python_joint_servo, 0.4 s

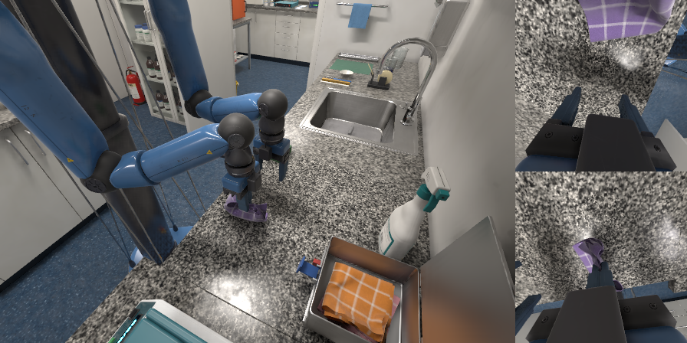R joints -25 5 110 -2 -112 32, 429 -59 96, 6 0 -100, -12 -99 0, 4. L joints -18 6 108 0 -113 -80, 445 97 91, 2 0 -100, -99 13 -1, 71. Torso joints 815. Base. Camera 614 -431 580, -28 70 -66, 93 38 1
right.servo_j([-0.440, 0.083, 1.915, -0.030, -1.947, 0.553])
right.gripper.move(0.004)
left.servo_j([-0.318, 0.103, 1.876, -0.008, -1.965, -1.389])
left.gripper.move(0.071)
torso.move(0.815)
base.move(0.000, 0.000, 0.000)

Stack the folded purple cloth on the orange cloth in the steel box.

right.servo_j([-0.439, 0.166, 2.030, -0.137, -1.971, 0.458])
right.gripper.move(0.000)
left.servo_j([-0.318, 0.105, 1.873, -0.008, -1.964, -1.389])
